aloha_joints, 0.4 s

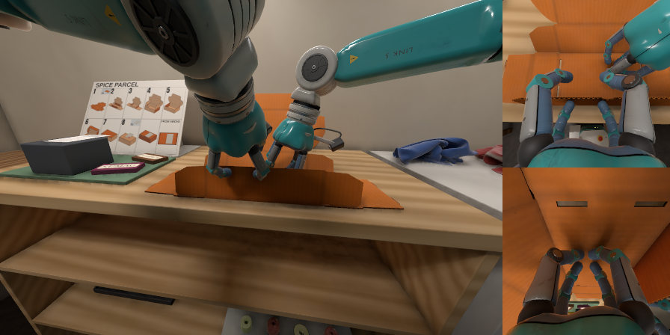R joints 90 32 -81 78 -82 66 109, 526 -23 16, 3 29 -96, -68 71 19, 17, tips 0 -13 121, 13 0 122, 0 17 123, -17 0 123. L joints 97 34 -87 124 -134 91 66, 455 46 77, 71 -3 -70, 46 -73 50, 57, tips 0 34 123, 34 0 123, 0 -36 123, -36 0 123. Torso joints 331. Base. Camera 169 8 162, 94 8 -33, 9 -100 0
[1.693, 0.600, -1.516, 2.159, -2.341, 1.589, 1.157, 0.45, 0.000, 0.034, 0.123, 0.034, 0.000, 0.123, 0.000, -0.036, 0.123, -0.036, 0.000, 0.123, 1.570, 0.561, -1.407, 1.358, -1.424, 1.157, 1.906, 0.13, 0.000, -0.013, 0.121, 0.013, 0.000, 0.122, 0.000, 0.017, 0.123, -0.017, 0.000, 0.123, 0.331, 0.000, 0.000, 0.000]

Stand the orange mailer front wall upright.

[1.677, 0.603, -1.554, 2.061, -2.375, 1.497, 1.107, 0.41, 0.000, 0.035, 0.123, 0.034, 0.000, 0.123, 0.000, -0.031, 0.122, -0.031, 0.000, 0.122, 1.542, 0.540, -1.418, 1.336, -1.426, 1.143, 1.890, 0.25, 0.000, -0.028, 0.128, 0.027, 0.000, 0.127, 0.000, 0.017, 0.123, -0.017, 0.000, 0.123, 0.334, 0.000, 0.000, 0.000]
